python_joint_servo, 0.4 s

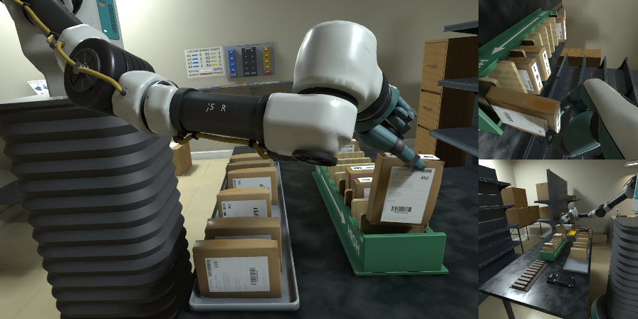R joints 43 31 38 -99 71 37, 646 -356 938, 73 2 -68, 1 100 3, 11, tips 15 29 124, 16 66 125, 6 45 64, -10 42 58, -21 41 53. Torso joints 381. Base. Camera 440 -790 1093, -9 95 -31, 99 7 -9
arm.servo_j([0.752, 0.549, 0.664, -1.727, 1.236, 0.642])
arm.gripper.move(0.011)
arm.move_thumb(0.015, 0.029, 0.124)
arm.move_index(0.016, 0.066, 0.125)
arm.move_middle(0.006, 0.045, 0.064)
arm.move_ring(-0.010, 0.042, 0.058)
arm.move_little(-0.021, 0.041, 0.053)
torso.move(0.381)
base.move(0.000, 0.000, 0.000)

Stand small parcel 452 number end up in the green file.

arm.servo_j([0.779, 0.510, 0.478, -1.672, 1.172, 0.436])
arm.gripper.move(0.000)
arm.move_thumb(0.016, 0.035, 0.123)
arm.move_index(0.016, 0.061, 0.124)
arm.move_ring(-0.010, 0.041, 0.059)
